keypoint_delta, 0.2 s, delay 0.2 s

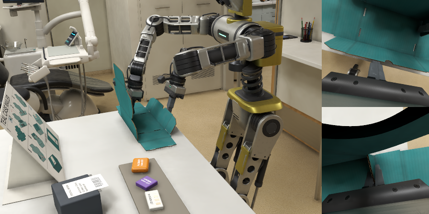R -177 636 1572, -24 97 -9, -35 0 94, 2. L 3 601 1490, -31 94 -12, -36 0 93, 0. Base. Camera 1502, -2 36 93, 100 5 0

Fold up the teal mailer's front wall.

R506515502502501506505501498 L421483476559513523559513523 B500500500
